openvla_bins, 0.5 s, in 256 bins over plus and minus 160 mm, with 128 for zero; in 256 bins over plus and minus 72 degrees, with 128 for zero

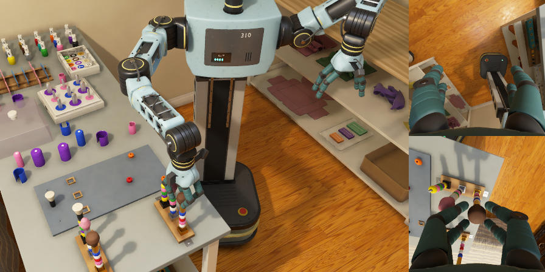R -60 167 1136, -4 74 68, 74 48 -48, 27, tips 19 -21 131, 19 21 131, -19 21 131, -19 -22 131. L 401 -138 1226, -4 73 68, -99 4 -10, 112, tips 19 66 131, 19 -66 131, -19 -66 131, -19 66 131. Base. Camera 1076, 4 -73 -68

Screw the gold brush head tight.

128 129 128 132 50 56 60 128 128 128 128 128 128 128 128 128 128 128 128 128 128 128 128 128 128 255 128 128 128 128 128 128 128 128 128 128 128 128 128 128 128
